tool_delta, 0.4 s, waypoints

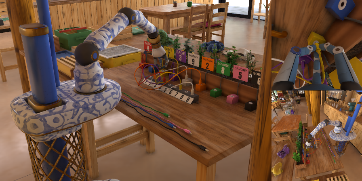R 153 619 1908, 25 95 16, 76 -30 57, 6, tips 0 -10 144, 12 8 145, -8 4 144. Base. Camera 1505, -2 38 93, 100 4 0

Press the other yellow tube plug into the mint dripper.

R500498506500500500531t500529478i463478464m536479463 B500500500
